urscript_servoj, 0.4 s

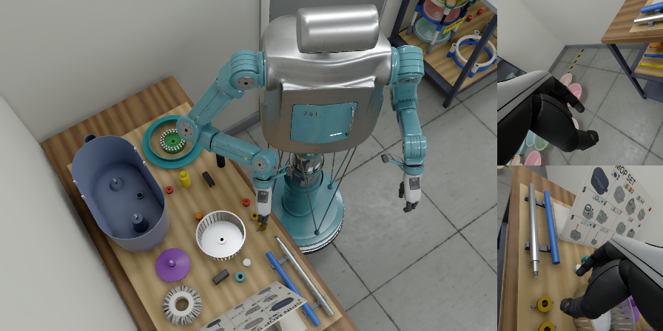R joints 6 41 -47 130 -4 -85 68, 330 -193 151, 0 0 -100, 99 -17 0, 27, tips 15 18 124, 15 76 125, 6 44 74. L joints -19 15 3 138 6 -81 15, 319 279 188, 0 0 -100, -99 -12 0, 21, tips 15 -21 124, 15 -72 125, 6 -43 74. Torso joints 466. Base. Camera 979 -244 1775, -46 0 -89, 3 100 -2
servoj([0.1050, 0.7102, -0.8240, 2.2717, -0.0731, -1.4852, 1.1785]) # right
rq_move(182) # right
set_thumb([0.015, 0.018, 0.124]) # right
set_index([0.015, 0.076, 0.125]) # right
set_middle([0.006, 0.044, 0.074]) # right
servoj([-0.3285, 0.2533, 0.0545, 2.4116, 0.1100, -1.4158, 0.2660]) # left
rq_move(199) # left
set_thumb([0.015, -0.021, 0.124]) # left
set_index([0.015, -0.072, 0.125]) # left
set_middle([0.006, -0.043, 0.074]) # left
set_torso([0.466])
set_base([0.000, 0.000, 0.0000])

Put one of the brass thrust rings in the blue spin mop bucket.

servoj([-0.0464, 0.7418, -0.8480, 2.1795, -0.2362, -1.3819, 1.3809]) # right
rq_move(181) # right
set_thumb([0.015, 0.017, 0.124]) # right
set_index([0.015, 0.076, 0.126]) # right
set_middle([0.006, 0.044, 0.075]) # right
servoj([-0.3272, 0.2486, 0.0545, 2.4134, 0.1019, -1.4199, 0.2710]) # left
rq_move(197) # left
set_index([0.015, -0.073, 0.125]) # left
set_base([0.000, 0.000, -0.0001])
